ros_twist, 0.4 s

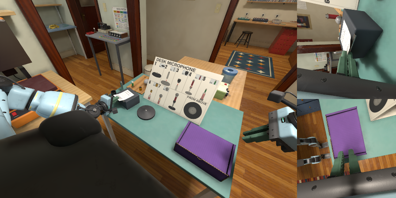R 508 -89 1030, -1 43 -90, 100 1 0, 12. L 461 538 891, 92 24 -31, -34 6 -94, 0. Base. Head 37 42. Camera 151 51 1378, 59 45 -67, 61 -80 0

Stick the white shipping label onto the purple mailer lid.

right_twist: {linear: {x: -0.002, y: 0.000, z: 0.001}, angular: {x: 0.00, y: 0.00, z: 0.00}}
right_gripper: {position: 0.012}
left_twist: {linear: {x: -0.051, y: -0.019, z: 0.137}, angular: {x: 0.00, y: -0.01, z: -0.04}}
left_gripper: {position: 0.000}
cmd_vel: {linear: {x: 0.000, y: 0.000}, angular: {z: 0.000}}
head: {pan: 0.00, tilt: 0.00}
